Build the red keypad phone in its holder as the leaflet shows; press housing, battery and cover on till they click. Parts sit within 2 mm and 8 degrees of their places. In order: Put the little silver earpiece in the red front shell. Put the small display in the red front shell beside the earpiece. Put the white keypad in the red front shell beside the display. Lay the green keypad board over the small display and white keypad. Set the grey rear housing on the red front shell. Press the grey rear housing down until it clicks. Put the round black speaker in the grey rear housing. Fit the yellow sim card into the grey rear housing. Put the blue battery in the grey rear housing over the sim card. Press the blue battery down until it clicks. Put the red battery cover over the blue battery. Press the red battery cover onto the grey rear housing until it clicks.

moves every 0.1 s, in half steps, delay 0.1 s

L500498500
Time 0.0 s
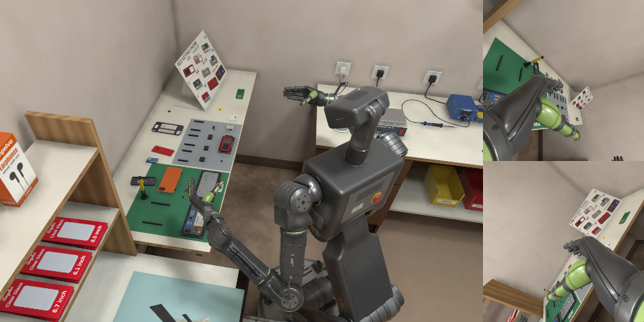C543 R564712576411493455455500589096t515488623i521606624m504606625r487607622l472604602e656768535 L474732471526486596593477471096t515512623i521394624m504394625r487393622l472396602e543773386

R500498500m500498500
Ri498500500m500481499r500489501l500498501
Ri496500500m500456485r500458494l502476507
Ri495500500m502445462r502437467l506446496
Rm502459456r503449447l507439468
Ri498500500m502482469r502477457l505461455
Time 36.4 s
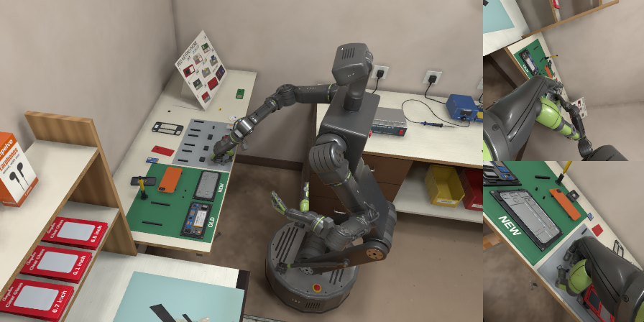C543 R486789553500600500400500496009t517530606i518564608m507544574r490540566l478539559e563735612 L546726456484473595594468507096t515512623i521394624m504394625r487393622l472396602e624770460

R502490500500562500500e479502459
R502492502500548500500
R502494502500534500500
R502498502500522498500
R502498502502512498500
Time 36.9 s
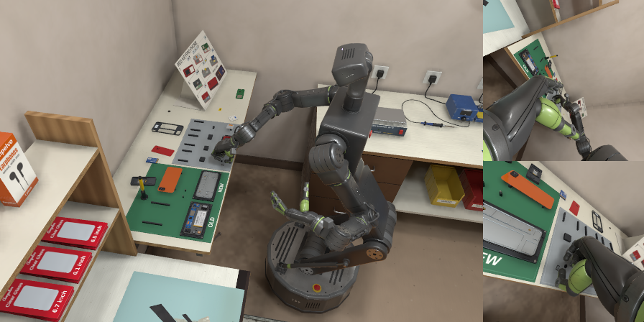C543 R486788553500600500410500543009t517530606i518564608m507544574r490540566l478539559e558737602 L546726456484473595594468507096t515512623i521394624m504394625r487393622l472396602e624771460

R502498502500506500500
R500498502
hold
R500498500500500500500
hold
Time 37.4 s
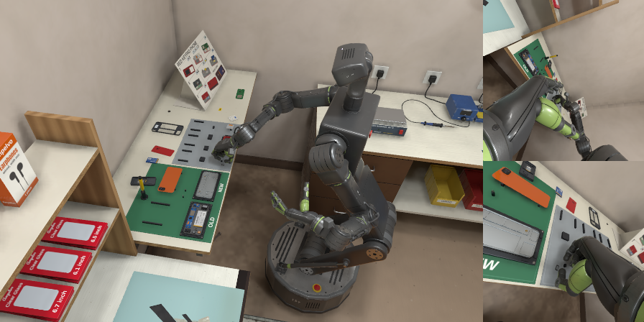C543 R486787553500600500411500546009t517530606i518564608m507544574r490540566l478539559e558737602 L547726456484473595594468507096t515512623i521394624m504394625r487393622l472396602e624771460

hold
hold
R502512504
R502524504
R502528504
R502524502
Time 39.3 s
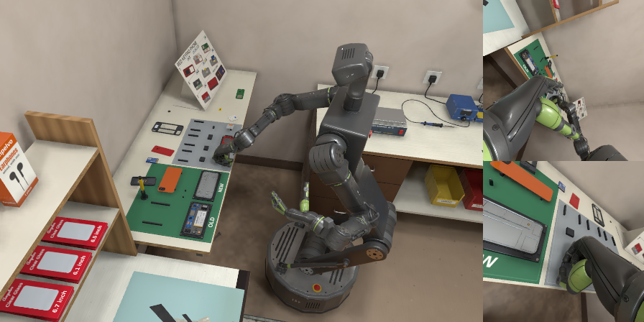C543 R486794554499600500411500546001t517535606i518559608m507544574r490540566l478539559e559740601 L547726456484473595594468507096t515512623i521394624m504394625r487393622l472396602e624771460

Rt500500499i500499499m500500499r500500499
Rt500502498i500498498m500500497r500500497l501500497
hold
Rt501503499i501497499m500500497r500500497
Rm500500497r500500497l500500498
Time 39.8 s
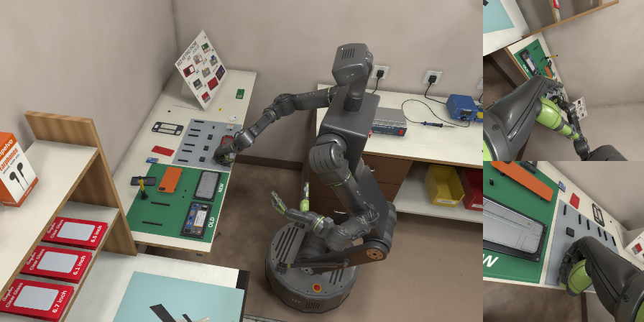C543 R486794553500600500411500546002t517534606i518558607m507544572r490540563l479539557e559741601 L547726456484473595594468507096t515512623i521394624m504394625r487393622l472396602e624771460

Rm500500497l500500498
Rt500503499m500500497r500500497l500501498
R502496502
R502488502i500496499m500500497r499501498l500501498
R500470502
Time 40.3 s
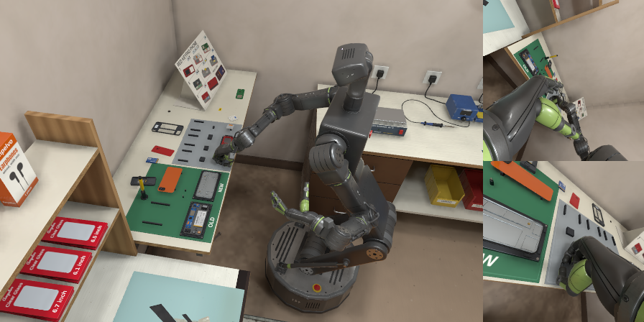C543 R487793554500600500411500546002t518534606i519558607m507544567r490541559l479540554e559740601 L546726456484473595594468507096t515512623i521394624m504394625r487393622l472396602e624771460

R500450500
R500442500t500504499m500501499r500501498l500501499e490470508
R500448502e490470506
R502464502
R500482502
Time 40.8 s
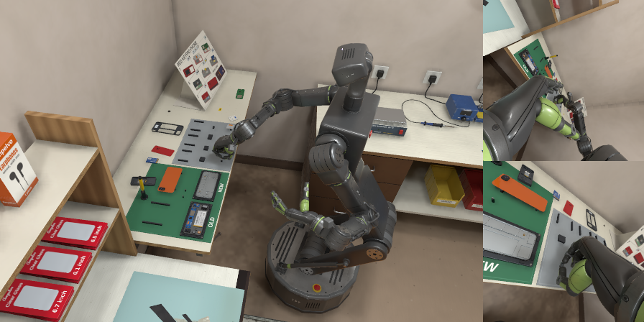C543 R487781553500600500411500546002t517534607i518557608m507545565r490542557l478541552e558735603 L547726456484473595594468507096t515512623i521394624m504394625r487393622l472396602e624771460

hold
hold
R502500500
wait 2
R502498502500498500500
R502496506500492500500e510518504
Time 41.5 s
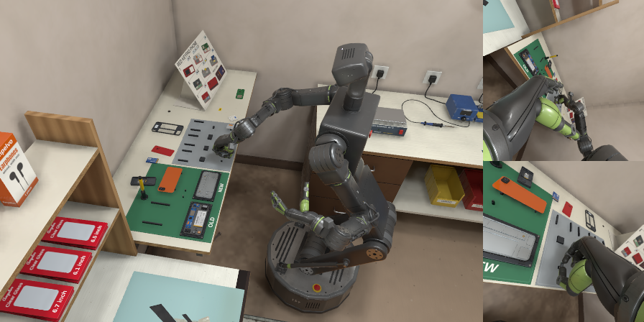C543 R487780553500600500411500546002t517534607i518557608m507545565r490542557l478542552e557734603 L547726456484473595594468507096t515512623i521394624m504394625r487393622l472396602e624771460

R502494516500484500500e520538511
R501494530500480500500e532550517
R501494546500478500500e539558519
R502496560500478500500e545558519
R504502570500482500500e548556517
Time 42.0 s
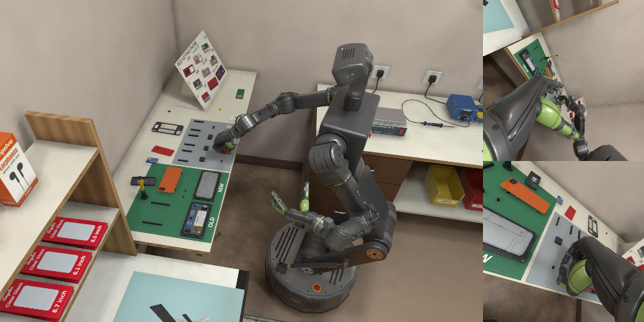C543 R487779559500600500405500532002t517534607i518557608m507545565r490542557l478542552e564744606 L547726456484473595594468507096t515512623i521394624m504394625r487393622l472396602e624771460

R506502574500486502500e546548515
R508504566500490502500e538538513
R507504548500494500500e526524507
R503502526e512512502
hold
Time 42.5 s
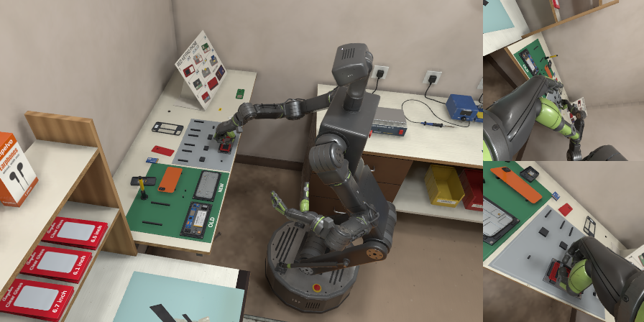C543 R488780577500600499402500520002t517534607i518557608m507545565r490542557l478542552e575756610 L547726456484473595595468507096t515512623i521394624m504394625r487393622l472396602e624771460

R500500502502500500500
R500498500
hold
hold
R502508500
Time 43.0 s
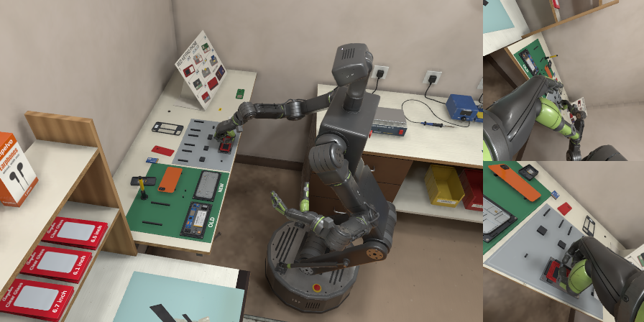C543 R488780578500600500402500520002t517534607i518557608m507545565r490542557l478542552e575756610 L547726456484473595594468507096t515512623i521394624m504394625r487393622l472396602e624771460

R502516500
R502528502498500500500
R500534502
R500530502
R500518500500500502500
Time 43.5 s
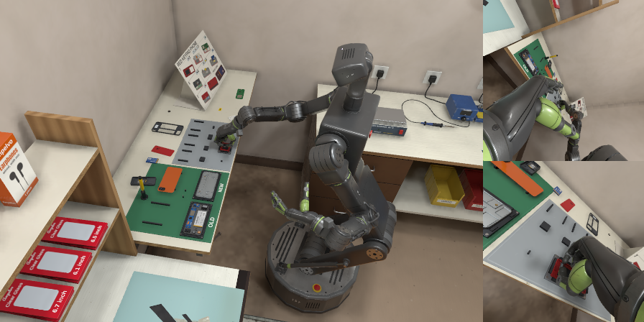C543 R488787578500600500402500520002t517534607i518557608m507545565r490542557l478542552e577758609 L547726456484473595594468507096t515512623i521394624m504394625r487393622l472396602e624771460

R502510500
R502506500
hold
R500500502
hold
hold
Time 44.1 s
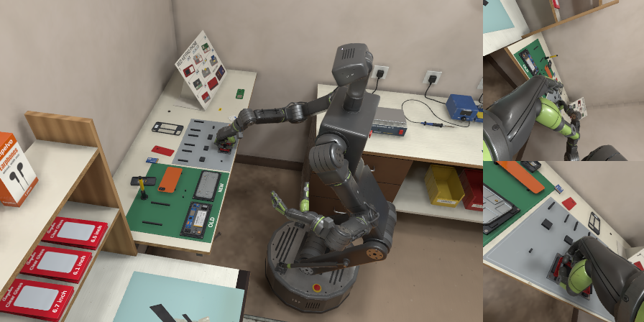C543 R488790578500600500402500520002t517534607i518557608m507545565r490542557l478542552e578760609 L547726456484473595594468507096t515512623i521394624m504394625r487393622l472396602e624771460

R500502502500504498500
R500506504500508498500
R500508502
R500506502
hold
hold
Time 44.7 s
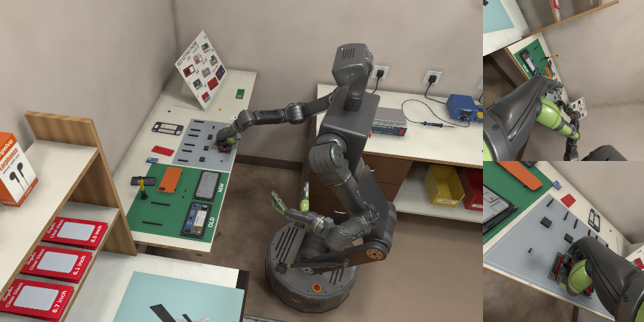C543 R488791578501600500403501523002t517534607i518557608m507545565r490542557l478542552e578760608 L547726456484473595594468507096t515512623i521394624m504394625r487393622l472396602e624771460

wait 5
R500500500500502500500
R502500500498504500500
hold
R500500502500502500500
hold
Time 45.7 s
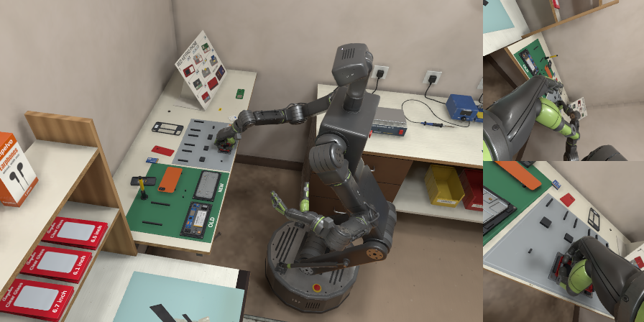C543 R488791578500600499403501525002t517534607i518557608m507545565r490542557l478542552e578760608 L547726456484473595594468507096t515512623i521394624m504394625r487393622l472396602e624771460

hold
hold
R502498502
Rt501504498r500501500
hold
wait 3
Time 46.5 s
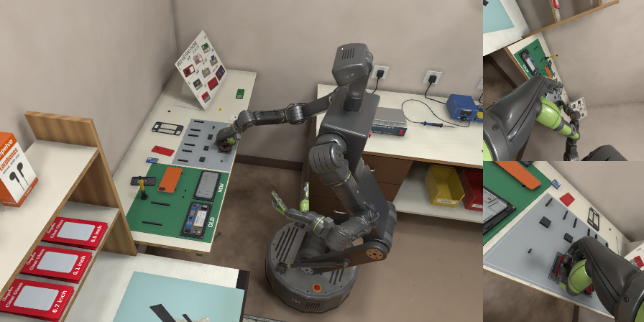C543 R488791578500600499403501525002t518534607i518557608m507545565r490543557l478542552e578760608 L547726456484473595594468507096t515512623i521394624m504394625r487393622l472396602e624771460

hold
Rt500502499i500498500
R500500500t499500500i500499500
Rt500498500i500502500
Rt500497500i500503499
Ri500504500m500500501r500500501l500500501
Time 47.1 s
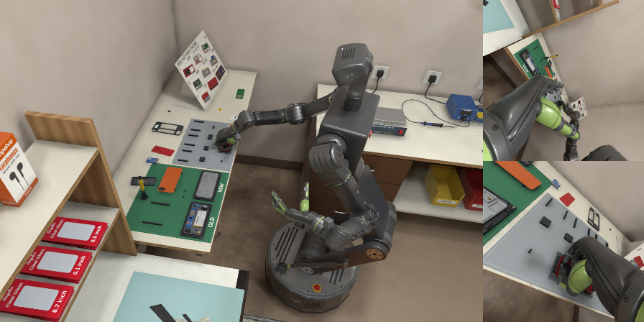C543 R488791578501600499403501525002t517534607i518557608m507545565r490543557l478542552e578760608 L547726456484473595594468507096t515512623i521394624m504394625r487393622l472396602e624771460

Rt500499500m500499504r500500502
Rl500499502
Ri499501500r500500502
hold
Rr500499501l501500501
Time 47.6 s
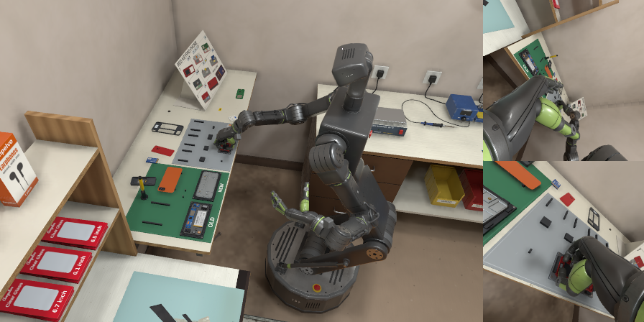C543 R488791578500600499403501525006t517532607i518561607m507544569r490542560l478541554e578760608 L547726456484473595594468507096t515512623i521394624m504394625r487393622l472396602e624771460

Rr500499501
R500496502l500500501
R500492502
R502482508m500500502r500499501l500499501
R505472518m500500504r500499503l501499503
R507474524r500499503l501499503
R505484522
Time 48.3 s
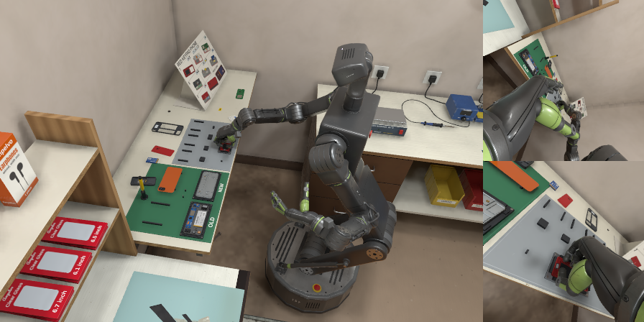C543 R489788579501600499403501525006t517532607i518562607m507544571r490541562l478540556e577759609 L546726456484473595594468507096t515512623i521394624m504394625r487393622l472396602e624771460

R506494516m499500502r500500502l500500502
R504498510r500500502
hold
Rm500500501
R500500502
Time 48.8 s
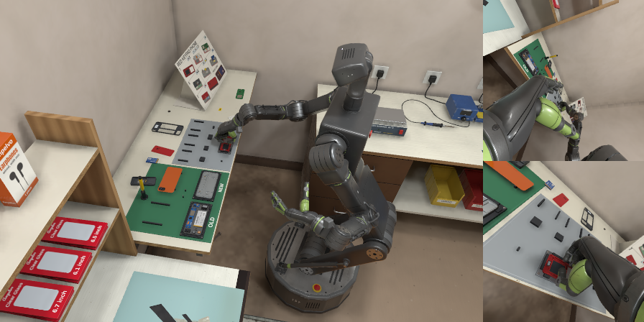C543 R490786583501600499403501525006t517532607i518562608m506543574r490540566l478539559e578759611 L547726456484473595594468507096t515512623i521394624m504394625r487393622l472396602e624771460

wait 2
R502492502t500494500i499506500
R502484504500500502500t499488500i498513500
R504474514498500512500t499489501
R509470530495498522500t499493501i499507500
R516476557495496532500t500498500
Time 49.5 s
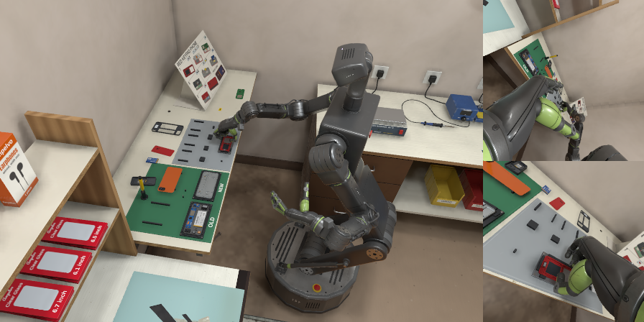C543 R490782585494600498403495525023t516521607i516574608m506543574r490540566l478539559e580759613 L546726456484473595594468507096t515512623i521394624m504394625r487393622l472396602e624771460

R520486581493496536500t500499499e588512561
R521494601489494526500
R519498613486492510500
R513504608480492489500
R509508596479494473500
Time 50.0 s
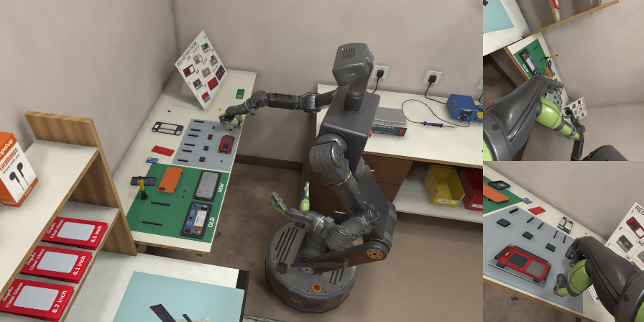C543 R494780610476596488405479522025t516519606i516575608m506543574r490540566l478539559e600759628 L547726456484473595595468507096t515512623i521394624m504394625r487393622l472396602e624771460

R504514572479496469500
R503522548483498473500
R501524524488500484500
R500520508494500492500
R500514500
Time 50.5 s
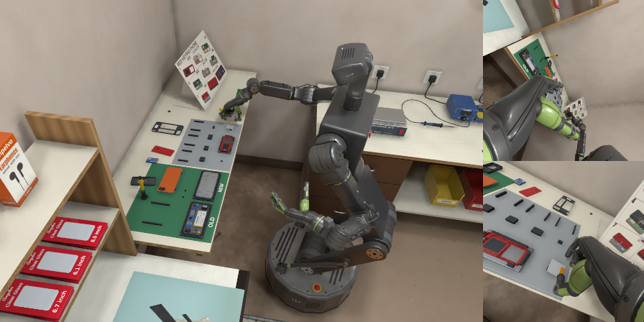C543 R496785624497596472402503521025t516519606i516575608m506543574r490540566l478539559e596751634 L547726456484473595594468507096t515512623i521394624m504394625r487393622l472396602e624771460

R500506500
R500504500
hold
hold
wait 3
R500498498
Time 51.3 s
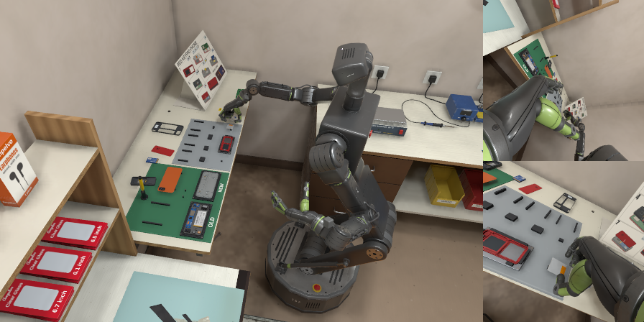C543 R496787624498596472402504520025t516519606i516575608m506543574r490540566l478539559e596751633 L547726456484473595595468507096t515512623i521394624m504394625r487393622l472396602e624771460

hold
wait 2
R498510498496500500500
R498522496494500502500
R498526494496500502500
R500522494
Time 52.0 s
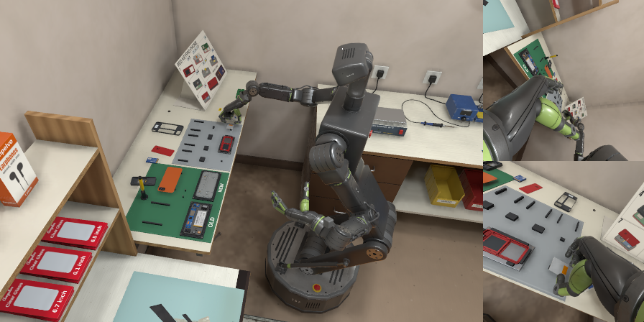C543 R496789623497595469402504520025t516519606i516575608m506543574r490540566l478539559e596752632 L547726456484473595595468507096t515512623i521394624m504394625r487393622l472396602e624771460

R500514496
R498508496
hold
R500502498
hold
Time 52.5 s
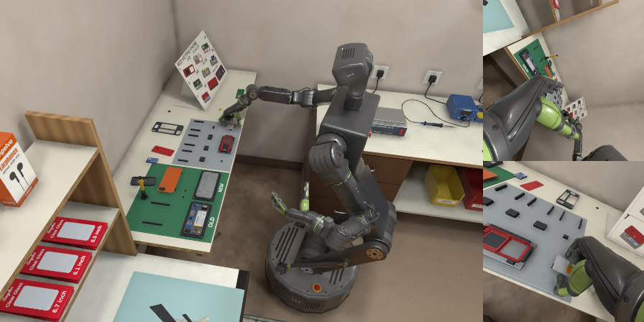C543 R495793622497595469402504520025t516519606i516575608m506543574r490540566l478539559e596754631 L547726456484473595594468507096t515512623i521394624m504394625r487393622l472396602e624771460

hold
hold
R500498500504500498500
R500496502508500496500
R500496500506500498500
hold
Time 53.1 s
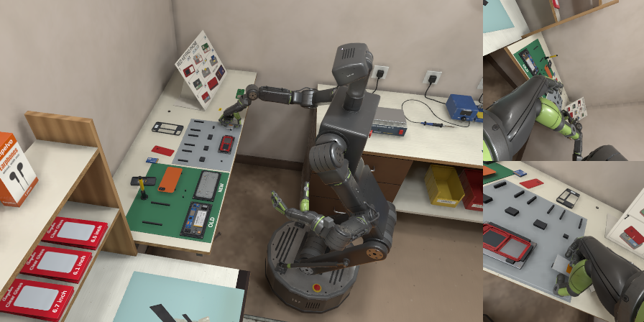C543 R496793622498596472402504520025t516519606i516575608m506543574r490540566l478539559e596754631 L547726456484473595595468507096t515512623i521394624m504394625r487393622l472396602e624771460

hold
hold
Rt501504500i501495500
hold
Rt500504500i500495500
Ri500495500
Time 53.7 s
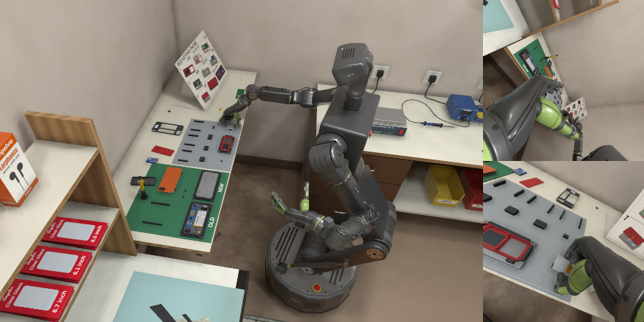C543 R496793622498596472402504521019t517523606i517570608m506543574r490540566l478539559e596754631 L547726456484473595594468507096t515512623i521394624m504394625r487393622l472396602e624771460

Rt500502500i501495500
Rt500501500i500498500
Rt500501499i500498499m500500499
Rt500503499i501496498m500500497r500500497l500500498
Rt500504498i501495497l501500497
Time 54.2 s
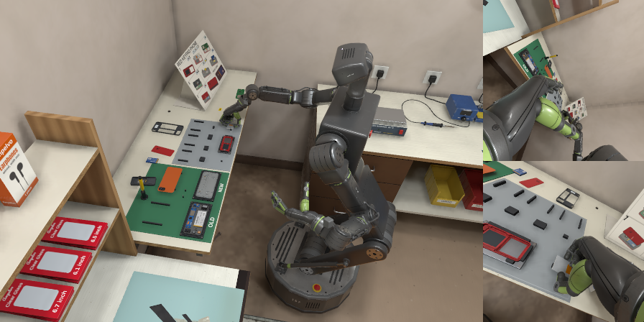C543 R496793622498596472402504521017t517523607i517568608m506543574r490540566l478539559e596754631 L547726456484473595595468507096t515512623i521394624m504394625r487393622l472396602e624771460

Rt500506498i501493497m500500497r500500497
Rm500500497r500500497l501501498
Rm500500497r500500497l501500498
Rm500500497r500500497l500500498
hold
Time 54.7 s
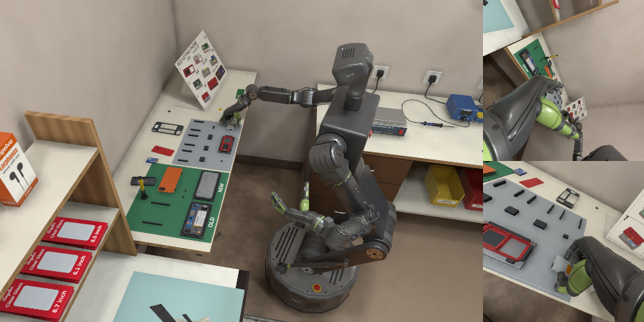C543 R496793622498596472402504521017t517524607i517568608m506543569r490540561l479540555e596754631 L547726456484473595595468507096t515512623i521394624m504394625r487393622l472396602e624771460

Rm500500497r500501497l500500498
R500496500
R500488500m500500497l500501498
R500472498502500502500r499501498l500501498
R500454494504500508500
R501446482509500520500i501493498m500501499l500501499
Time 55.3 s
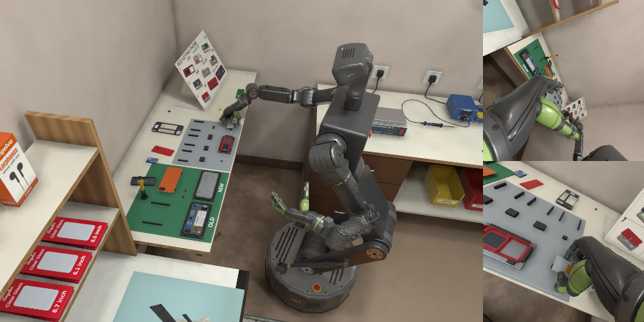C543 R496790622498596473402503521017t517524607i517568608m506544564r490541557l479541552e596753632 L547726456484473595594468507096t515512623i521394624m504394625r487393622l472396602e624771460

R503448464515500536500m500501499r500502499
R500458440519500547500
R496476420521502551500
R491490402515502534500
R483496391506502504500
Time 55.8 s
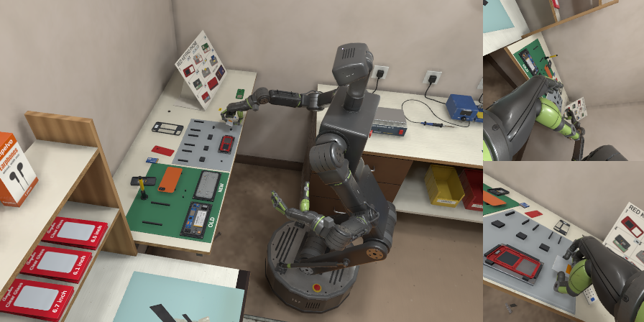C543 R494778611464593487408467519017t517524607i517568608m506544563r490543556l478542551e605760630 L547726457484473595595468507096t515512623i521394624m504394625r487393622l472396602e624771460

R477504399501502476500
R476514419499502456500
R482526443499502452500
R487536466499500460500
R494536484499500474500
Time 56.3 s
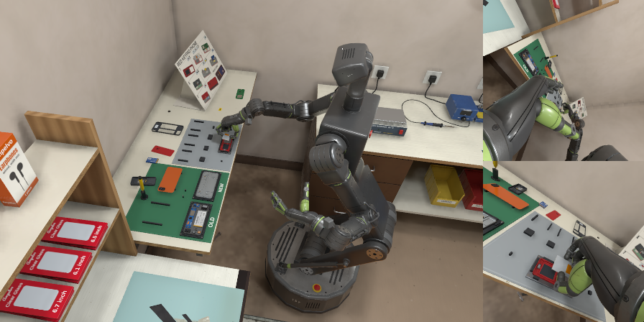C543 R490781586485598490403487520017t517524607i517568608m506544563r490543556l478542551e587762616 L546726456484473595594468507096t515512623i521394624m504394625r487393622l472396602e624771460

R500528494500500488500
R500520500500500496500
R500512502
R500506502
hold
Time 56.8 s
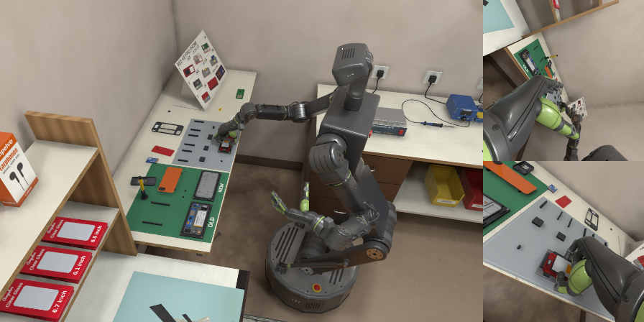C543 R490789584498599490402500520017t517524607i517568608m506544563r490543556l478542551e582761612 L547726456484473595594468507096t515512623i521394624m504394625r487393622l472396602e624771460

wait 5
R502500502
hold
hold
hold
R500504500502502500500
R500512500502504498500
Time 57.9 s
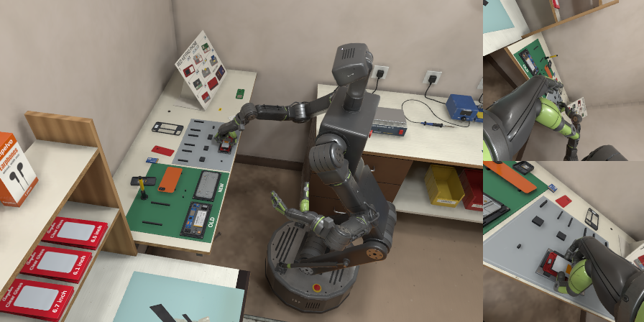C543 R490789584498600490402500521017t517524607i517568608m506544563r490543556l478542551e583762612 L547726456484473595594468507096t515512623i521394624m504394625r487393622l472396602e624771460

R500510500
R500506500
hold
hold
hold
hold
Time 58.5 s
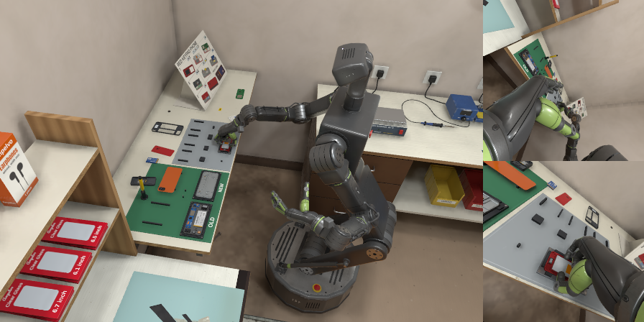C543 R490791584498600491402500522017t517524607i517568608m506544563r490543556l478542551e583762612 L547726456484473595595468507096t515512623i521394624m504394625r487393622l472396602e624771460

hold
hold
hold
R500500500502500500500
R500498498
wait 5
R500496502
hold
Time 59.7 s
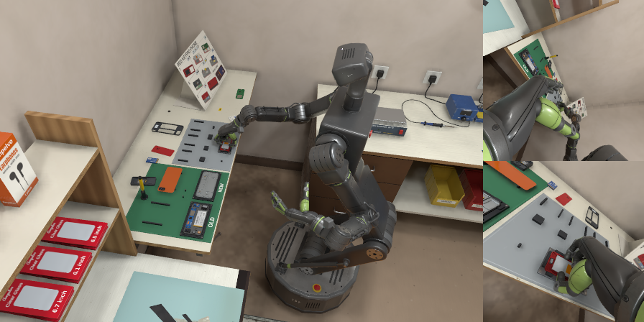C543 R490791584498600492402500522017t517524607i517568608m506544563r490543556l478542551e583762611 L547726456484473595594468507096t515512623i521394624m504394625r487393622l472396602e624771460

hold
R502500502
hold
hold
R500500500
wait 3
Rt500503499i501496498
Rt501500500i500499500
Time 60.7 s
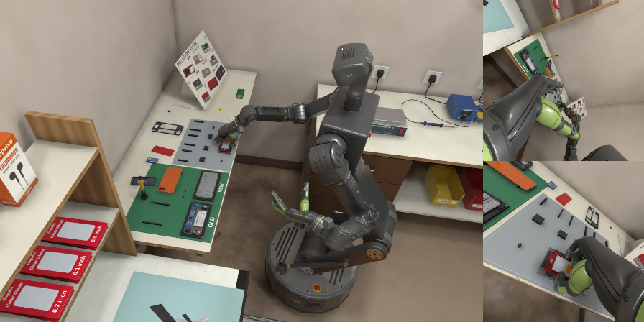C543 R490791584498600492402500522017t517524607i517568608m506544563r490543556l478542551e583762611 L547726456484473595594468507096t515512623i521394624m504394625r487393622l472396602e624771460

Rt500498500i500502500
Rt499496500i499504500
Rt499497500m500500501r500499501l500500501
Rt500499500m500499505r500498504
Rm500500506r500499503l501497503
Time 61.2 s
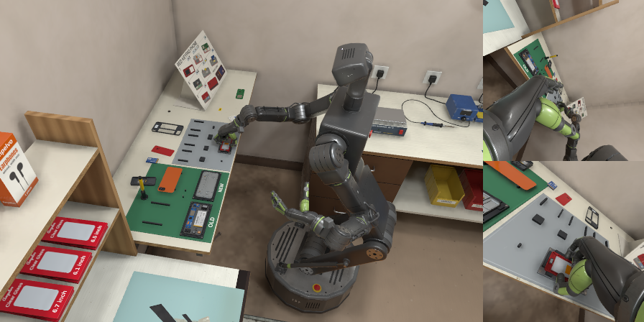C543 R490791584498600492402500522023t517521607i517572608m506544564r490543556l478542552e583762611 L547726456484473595594468507096t515512623i521394624m504394625r487393622l472396602e624771460

Ri500500499m500500506r500499507l501498505
Rm500500506r500499505l500499503
Rr500500504l500500502
Rt500501500m500500503r500500502l500500502
R502494502500500492500t500511499i501490500m500500502r500499503l501500504
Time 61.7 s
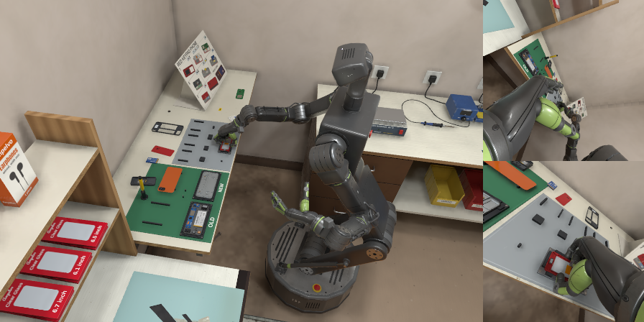C543 R490791584498600492402500522022t517521607i517572607m506544573r490541564l478539556e583762611 L547726456484473595594468507096t515512623i521394624m504394625r487393622l472396602e624771460

R508488504501500480500t499503499i500498499m500500501r500499501l501500502
R514482504499498468500t500503500i500497500r500500501l500500502
R518482507497498456500t500503500i500499500
R520484505495498452500t500499500i500496500m500500499l500500499e448450490
R520492505495498456500t501501500i501496500m500500501l501500500e454446499
